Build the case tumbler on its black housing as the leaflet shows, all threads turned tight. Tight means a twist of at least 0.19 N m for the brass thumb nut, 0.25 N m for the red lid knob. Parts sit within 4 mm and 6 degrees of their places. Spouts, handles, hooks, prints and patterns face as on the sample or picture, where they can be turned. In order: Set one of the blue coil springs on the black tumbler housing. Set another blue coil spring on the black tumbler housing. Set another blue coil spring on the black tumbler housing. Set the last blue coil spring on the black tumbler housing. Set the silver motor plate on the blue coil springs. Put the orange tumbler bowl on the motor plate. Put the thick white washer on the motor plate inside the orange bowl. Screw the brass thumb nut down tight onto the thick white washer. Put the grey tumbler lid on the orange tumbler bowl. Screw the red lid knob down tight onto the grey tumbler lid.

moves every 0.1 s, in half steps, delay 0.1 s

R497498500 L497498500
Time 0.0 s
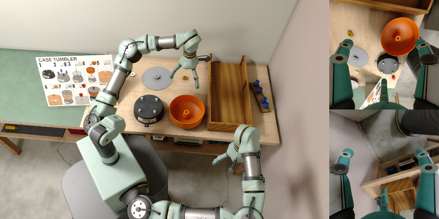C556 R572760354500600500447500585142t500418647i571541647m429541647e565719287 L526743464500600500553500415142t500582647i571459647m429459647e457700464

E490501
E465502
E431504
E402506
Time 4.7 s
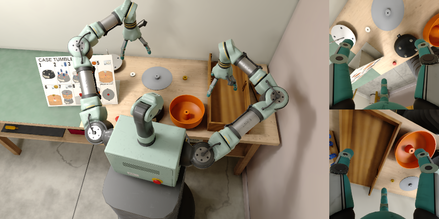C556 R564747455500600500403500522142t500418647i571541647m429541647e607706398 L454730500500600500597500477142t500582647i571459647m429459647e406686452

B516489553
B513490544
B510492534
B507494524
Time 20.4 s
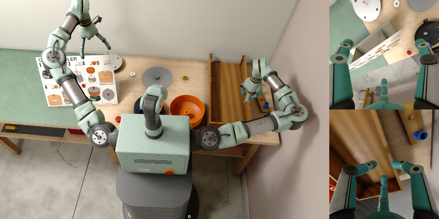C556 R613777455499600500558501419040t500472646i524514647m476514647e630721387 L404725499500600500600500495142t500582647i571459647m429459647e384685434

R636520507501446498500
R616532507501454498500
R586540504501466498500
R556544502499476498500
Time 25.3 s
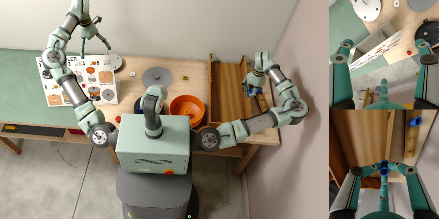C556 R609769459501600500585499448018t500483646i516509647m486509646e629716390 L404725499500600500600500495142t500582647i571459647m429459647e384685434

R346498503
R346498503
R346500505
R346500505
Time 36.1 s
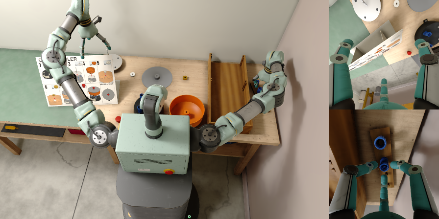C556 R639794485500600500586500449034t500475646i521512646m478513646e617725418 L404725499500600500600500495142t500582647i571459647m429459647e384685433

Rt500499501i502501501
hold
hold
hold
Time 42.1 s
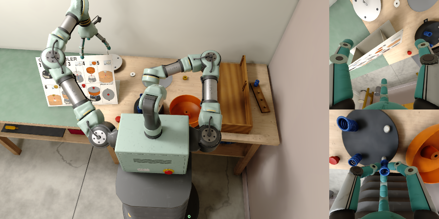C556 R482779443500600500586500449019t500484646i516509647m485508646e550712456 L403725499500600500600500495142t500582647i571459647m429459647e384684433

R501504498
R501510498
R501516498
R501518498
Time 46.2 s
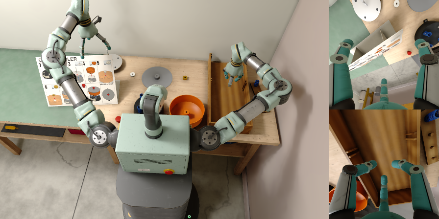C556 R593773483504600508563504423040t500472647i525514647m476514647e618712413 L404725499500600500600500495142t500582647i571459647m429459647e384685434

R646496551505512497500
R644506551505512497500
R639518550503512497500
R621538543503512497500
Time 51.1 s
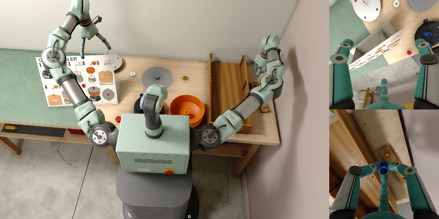C556 R631771498508599511552506415018t500482646i515509647m486508646e614714421 L404725499500600500600500495142t500582647i571459647m429459647e384684433

R358480463
R356496464e499486496
R354504464
R354508464
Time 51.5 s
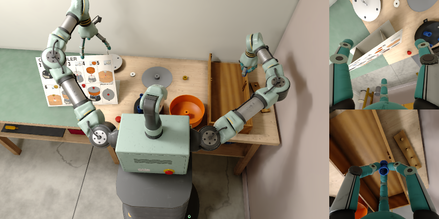C556 R607766492508599511552505415018t500482646i514509647m486508646e616709416 L404725499500600500600500495142t500582647i571459647m429459647e384685433

R354508464
R354510464
R356510464
R356510464
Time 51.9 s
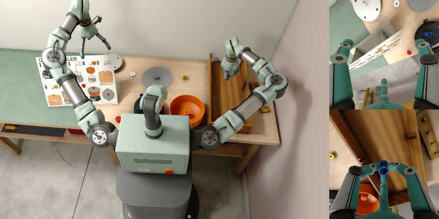C556 R582768486508599511552505415018t500482646i514509647m486508646e614708419 L404725499500600500600500495142t500582647i571459647m429459647e384685433

R356510464498502501500i484489491
R356508465
R356508465
R356508464
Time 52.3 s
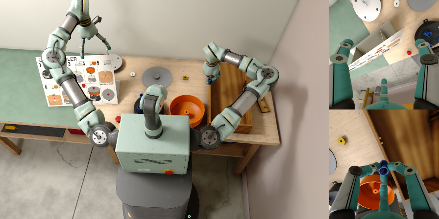C556 R557770480509599511552505415018t500482646i514509647m486508646e605707428 L404725499500600500600500495142t500582647i571459647m429459647e384685433

R358510463
R358510463
R358510465
R356510464
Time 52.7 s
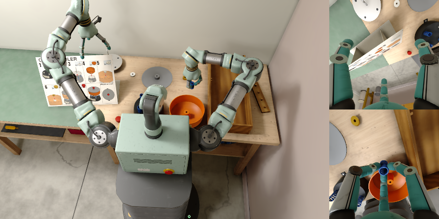C556 R531772474509599510552504415018t500482646i514508647m486508646e591707440 L404725499500600500600500495142t500582647i571459647m429459647e384685433

R356510464
R360510464
R372510468
R387512470
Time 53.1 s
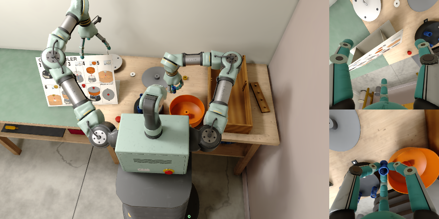C556 R506774469509599510552504415018t500482646i514508647m486508646e570708451 L403725499500600500600500495142t500582647i571459647m429459647e384685433

R409512476
R431512481
R455512487
R472510489
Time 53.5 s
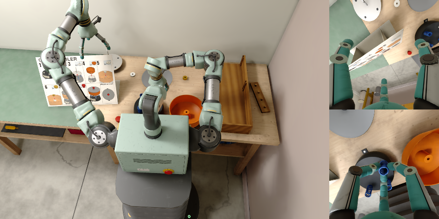C556 R488777464509599510552504414018t500482646i514508647m486508646e553710455 L403725499500600500600500495142t500582647i571459647m429459647e384685433

R486508493
R493504496t500514494i485488491m515492492
hold
hold
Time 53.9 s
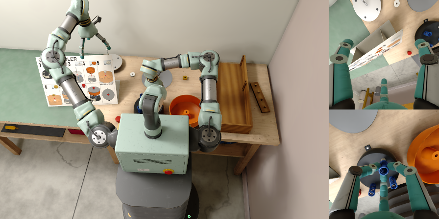C556 R484779463508599510552504415018t500482646i515508647m486508646e549712456 L403725499500600500600500495142t500582647i571459647m429459647e384684433

hold
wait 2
R506498498
R508498498
R508498498
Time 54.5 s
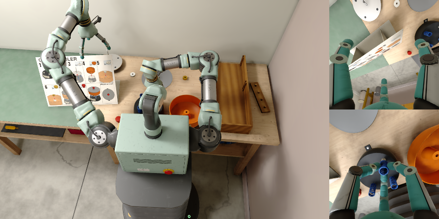C556 R484779463508599510552505415018t500482647i515508647m486508646e549712456 L403725499500600500600500495142t500582647i571459647m429459647e384685433

hold
hold
hold
R499502498502500499500
R499508498
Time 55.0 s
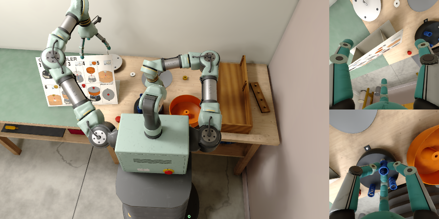C556 R485779463508599510552505415018t500482647i515508647m486508646e550712456 L403725499500600500600500495142t500582647i571459647m429459647e384685433

R499514498
R499518498
R501522498501500502500
R501526498
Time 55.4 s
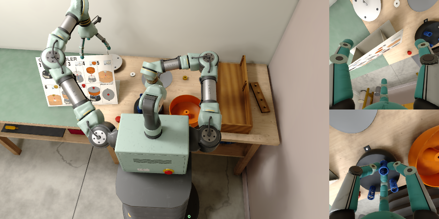C556 R484782464508599511552505415018t500482647i515508647m486508646e549713456 L403725499500600500600500495142t500582647i571459647m429459647e384685433

R503522497
R502516499
Rt500514493i484490491m514491492
R501502498
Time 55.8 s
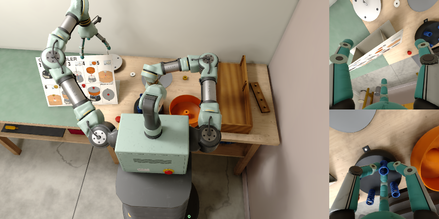C556 R484786464508599511552505415018t500482647i515508647m486508646e549717457 L403725499500600500600500495142t500582647i571459647m429459647e384685433

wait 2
Rt500507497i492494496m507495496
R501500498500498500500t500499500i500499500m501500500
Rt500498500i501501500m499501500
R503498497500496500500t500498500i502501500m498501500
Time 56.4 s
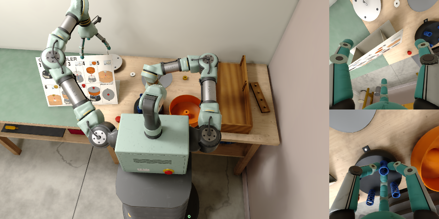C556 R484786464508599511552505415019t500481647i515509647m485508646e549717457 L403725499500600500600500495142t500582647i571459647m429459647e384685433

R503486497500500500500t500497500i503502500m497502500
R506472500500502500500t500493500i507504500m493504500
R519456508t500494500i506504499
R537448515499502502500t500497500i504502499
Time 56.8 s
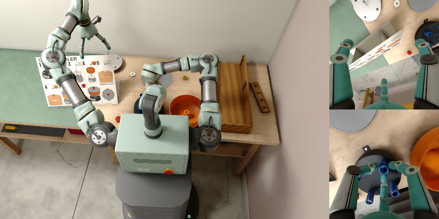C556 R484785464508599511552505415028t500477647i519511647m482510646e549716457 L403725499500600500600500495142t500582647i571459647m429459647e384685433

R565448526497502503500
R591456538495502505500
R612466549493500506500
R624476554491500506500
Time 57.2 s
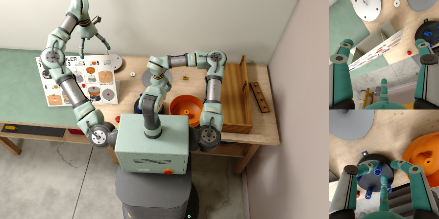C556 R493776468506599509551505414036t500474647i523513646m478513646e559710454 L403725499500600500600500495142t500582647i571459647m429459647e384684433

R629482557491500504500
R629488557491500504500
R619494551493500504500
R603498545493500504500
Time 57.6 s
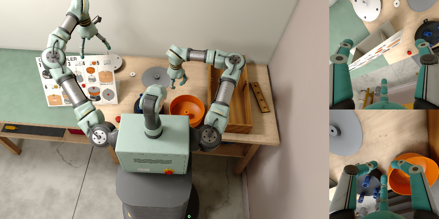C556 R515773478503600504551502414036t500474647i523513646m478513646e578709448 L404725499500600500600500495142t500582647i571459647m429459647e384685433

R577504532495500503500
R551508522
R527508509
R511504503
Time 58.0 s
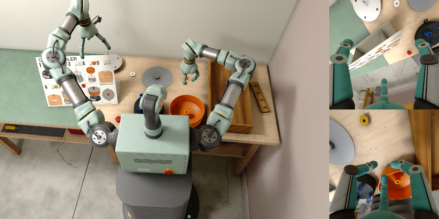C556 R530774485500600500551500414036t500474647i523513646m478513646e587711443 L404725499500600500600500495142t500582647i571459647m429459647e384685433

hold
hold
hold
hold
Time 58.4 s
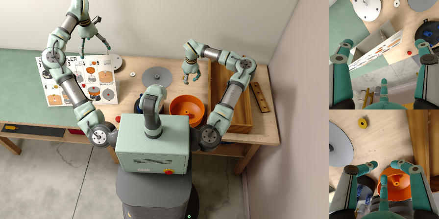C556 R531775485500600500551500414036t500474647i523513646m478513646e588711443 L403725499500600500600500495142t500582647i571459647m429459647e384685433

hold
R499498498
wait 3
B500501499
B499506491
B496517476
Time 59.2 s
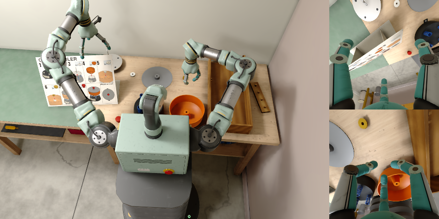C556 R531775486500600500551500414036t500474647i523513646m478513646e588711443 L404725499500600500600500495142t500582647i571459647m429459647e384685433

B494530459
B492541445
R488494496 B491549435
B491553429
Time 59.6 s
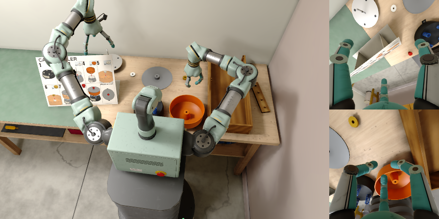C556 R534775479500600500542500409036t500474647i523513646m478513646e585711431 L409724505500600500599500485142t500582647i571459647m429459647e381685442

B491553428
B492548433
B493541443
B495531456
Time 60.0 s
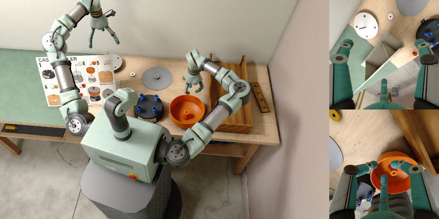C556 R534775465501600500523500403036t500474647i523513646m478513646e576711408 L416725517500600500594500465142t500582647i571459647m429459647e379685460

B496520472
hold
hold
hold
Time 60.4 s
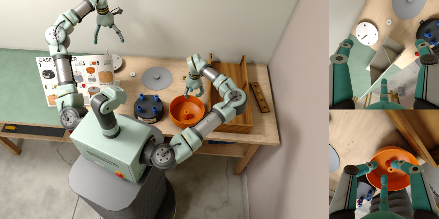C556 R534775460501600500514500401036t500474647i523513646m478513646e571711398 L422725521500600500590500457142t500582647i571459647m429459647e379684468

hold
hold
hold
R496496498
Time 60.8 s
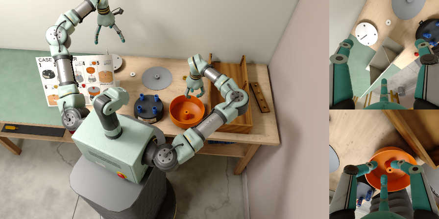C556 R535775459500600500514500401036t500474647i523513646m478513646e571711399 L423725521500600500590500457142t500582647i571459647m429459647e379685468

hold
hold
L496510505t500498500i498501500m502501500
L489526516t500490500i491505500m509505500
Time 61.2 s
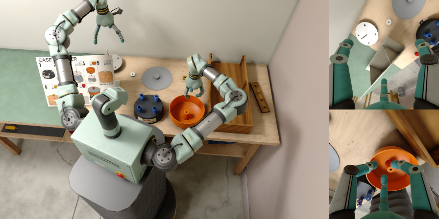C556 R534775460501600500514500401036t500474647i523513646m478513646e571711399 L422725521500600500590500457142t500582647i571459647m429459647e378685468

L479550529t500488500i490506500m510506500
L472564539t500489500i490506500m510506500
L466580548t500493500i491505500m509505500
L462588556t500494500i490506500m510506500
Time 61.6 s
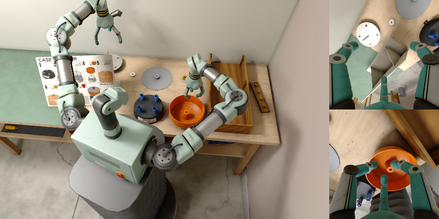C556 R535775459500600500514500401036t500474647i523513646m478513646e571711399 L419732525500600500590500457124t500570647i561465647m439465647e378689470

L461596557t500495500i490506500m510506500
L461594557t500494500i490505500m510505500
L464588552t500493500i490506500m510506500
L468576547t500492500i490506500m510506500
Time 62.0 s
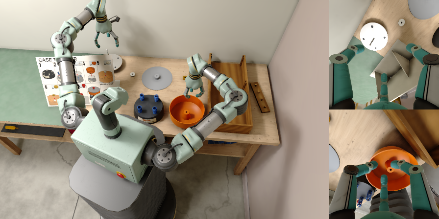C556 R535775460500600500514500401036t500474647i523513646m478513646e571711399 L412749536500600499591500457101t500563647i549472647m451472647e378699475

L475562537t500492500i490506500m510506500
L480548530t500492500i490506500m510506500
L487532520t500491500i490506500m510506500
L491520512t500492500i489506500m511506500
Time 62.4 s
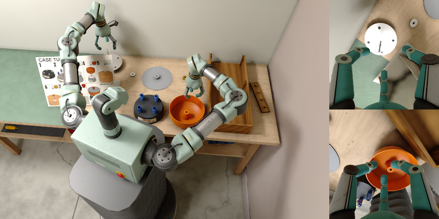C556 R535775460501600500514500401036t500474647i523513646m478513646e571711399 L407761544500600499590500457077t500553647i538478647m462478647e381707478

L495510504t500489500i489506500m511506500
L497504500t500488500i489506500m511506500
Lt500488500i495503500m505503500
Lt500487500i496503500m504503500
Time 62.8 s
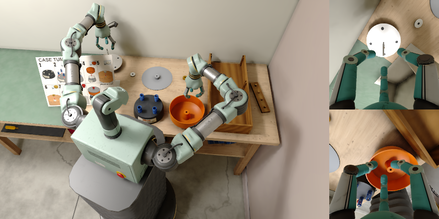C556 R535775460500600500514500401036t500474647i523513646m478513646e571711399 L406765546500600500591500457050t500540647i525485647m475485647e383709479

Lt500490499i498501499m502501499
Lt500492497i488507495m512507495
Lt500496500i499500500m501500500
Lt500493498i492504497m508504497
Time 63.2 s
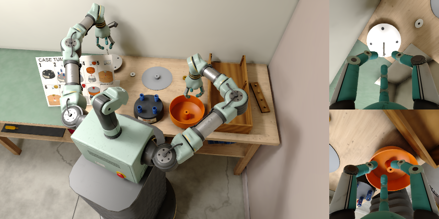C556 R535775460500600500514500401036t500474647i523513646m478513646e571711399 L406765546500600500590500457032t500527646i520489646m480489646e383710479

Lt500485494i484509491m516509491
L502496493t500499500i501500500m499500500
L504496492t500505503i509495504m491495504
hold
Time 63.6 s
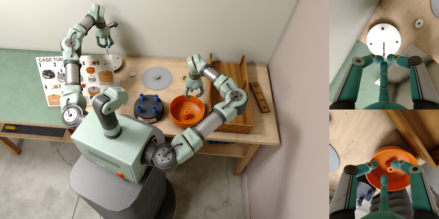C556 R535775460500600500514500401036t500474647i523513646m478513646e571711399 L406765546500600500590500457007t500516642i508495641m492495641e383709479

L501496492
hold
L501496494
hold
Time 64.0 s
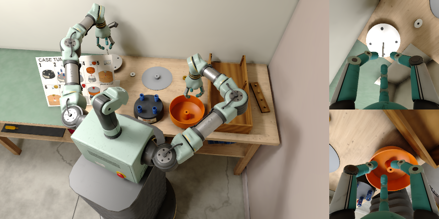C556 R535775460500600500514500401036t500474647i523513646m478513646e571711399 L406765546500600500590500457032t500524647i521488647m479488647e382709479

L499498496t500497500i498501500m502501500
L495508496501500502500t500490496i488507494m512507494
L492520496t500496500i496502500m504502500
L492534496t500490496i487508494m513508494
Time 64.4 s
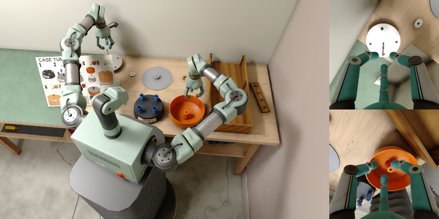C556 R535775460500600500514500401036t500474647i523513646m478513646e571711399 L406765546500600500590500457026t500521646i518490646m482490646e382709479

L496548495t500503502i504498503m496498503
L499568496t500502501i504498502m496498502
L502578496
L499568496
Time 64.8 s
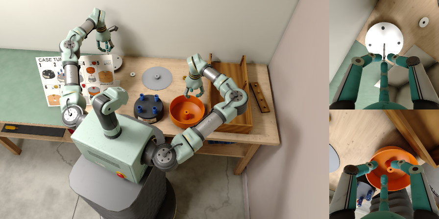C556 R535775460500600500514500401036t500474647i523513646m478513646e571711399 L405773546499600500590501457018t500518646i514492646m486492646e380714479

L499548496
L499524496
L501512494
hold
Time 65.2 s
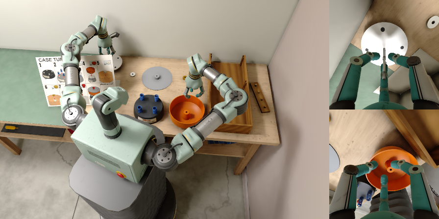C556 R535775460500600500514500401036t500474647i523513646m478513646e571711399 L405784546499600500590501457023t500519646i517490646m483490646e379719480

hold
hold
R513498480 Lt500499500i499501500m501501500
R524498462 L500496497500498500500t500496500i496502500m504502500
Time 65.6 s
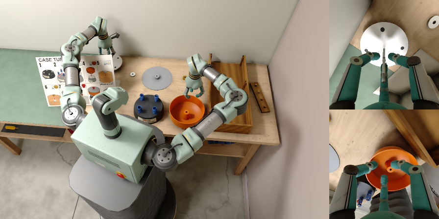C556 R535775460500600500514500401036t500474647i523513646m478513646e571711399 L405784546499600500590501457023t500519646i517490647m483490647e379720480

R541496439
R550496427 L501494494500496500500t500496500i496502500m504502500
R548496431 L501496494502496499500t500496500i496502500m504502500
R536498448 L501496494502496499500t500496500i496502500m504502500
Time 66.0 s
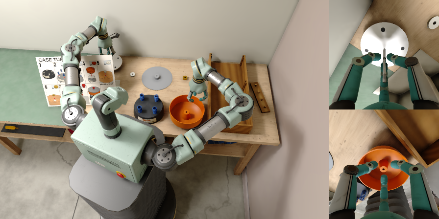C556 R540775451501600500514500401036t500474647i523513646m478513646e576711390 L405784546500600500591500458015t500515646i514492647m486492647e379720480

R518498471 L500498497500496500500t500496500i496503500m504503500
L500498497t500496500i495503500m505503500
R499498496 L500498497500496500500t500496501i497502500m505503500
L499496496t500501500i500500499m505503499
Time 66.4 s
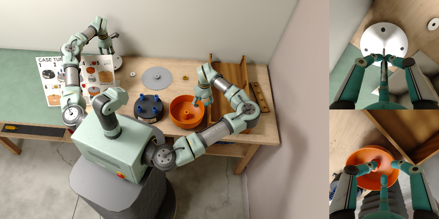C556 R545775445500600500514500401036t500474647i523513646m478513646e580711384 L405784546500600500592500461006t500511646i510494647m491495647e379720480

L499484496500504500500t500498498i495503497m504502497
L504470495500510500500t500493496i489506494m509505494
L516448491t500491496i488507494m509505494
L531432481t500491495i488507493m510506493
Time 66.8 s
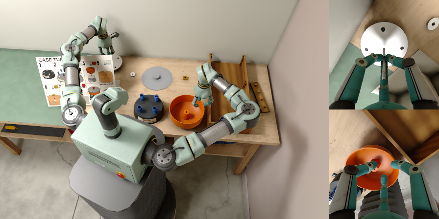C556 R545775445501600500514500401036t500474647i523513646m478513646e580711384 L405783546500600500591500459004t500511646i509495647m492496647e379719480

L559420468t500490495i487508492m512507492
L585418453t500489494i486509491m513507491
L609426442
L623438434
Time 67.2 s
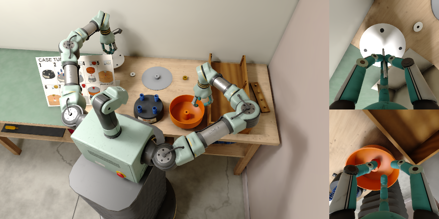C556 R545775445501600500514500401036t500474647i523513646m478513646e580711383 L413772542500600500591500458002t500510646i508495647m493496646e380712479

L629452425
L627460419
R500498497 L622462409
L616464402
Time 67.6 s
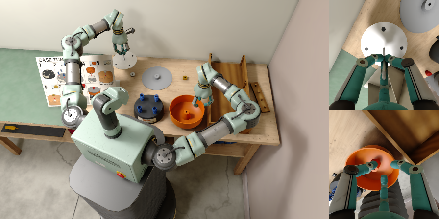C556 R545775445500600500514500401036t500474647i523513646m478513646e580711383 L435764531500600500591501458002t500510646i509495647m493496646e386706479

L606464392
L596464382
L584464373
L574464366e532490499
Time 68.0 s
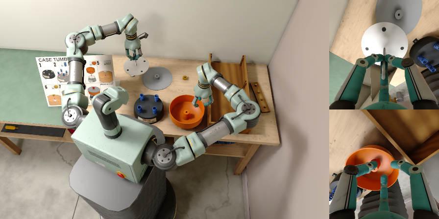C556 R545775445500600500514500401036t500474647i523513646m478513646e580711383 L455759513500600501591501458002t500510646i509495647m493496646e392702478

L560464361e529490498
L549466357e529490498
L539470353e528486497
L531472353e532486496
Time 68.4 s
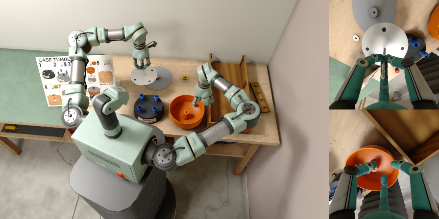C556 R545775445500600500514500401036t500474647i523513646m478513646e580711383 L466754490500600501591501458002t500509646i509495647m493496646e397700478

L523480362m512507492e533492497
L517488377e536496498
L511498399e531504501
L507506424e530508503
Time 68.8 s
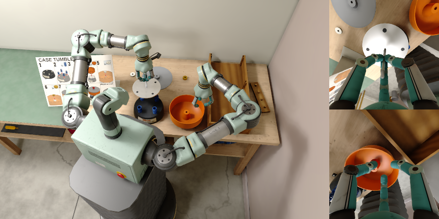C556 R545775445500600500514500401036t500474647i523513646m478513646e580711384 L471752465500600501591501458002t500510646i508495647m493496646e402698477

L504512452e521512504
L503514470e514514505
L499510486499500498500e505512504
L500504493e501506502
